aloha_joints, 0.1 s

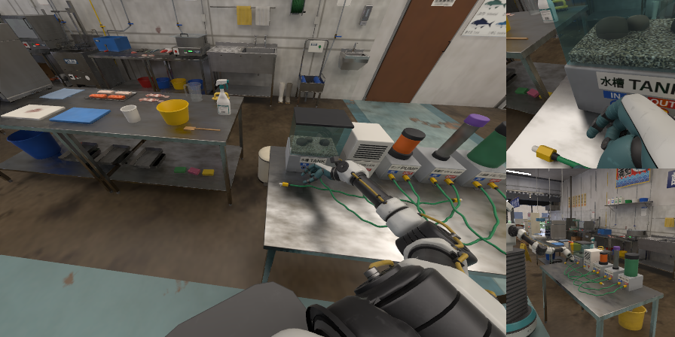R joints 3 59 80 93 -41 17, 489 -499 65, 28 65 -71, 90 -44 -5, 22, tips 15 21 124, 15 73 125, 6 44 74, -10 40 66, -22 39 60. Torso joints 354. Base. Head -24 42. Camera 84 -37 659, 66 -30 -69, -41 -91 1
[0.053, 1.023, 1.390, 1.619, -0.714, 0.296, 0.23, 0.015, 0.021, 0.124, 0.015, 0.073, 0.125, 0.006, 0.044, 0.074, -0.010, 0.040, 0.066, -0.022, 0.039, 0.060, 0.354, 0.000, 0.000, 0.000, -0.419, 0.733]

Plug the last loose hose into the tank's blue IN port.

[0.052, 1.024, 1.389, 1.622, -0.713, 0.294, 0.23, 0.015, 0.021, 0.124, 0.015, 0.072, 0.125, 0.006, 0.044, 0.074, -0.010, 0.040, 0.066, -0.021, 0.039, 0.060, 0.354, 0.009, 0.015, 0.000, -0.418, 0.733]
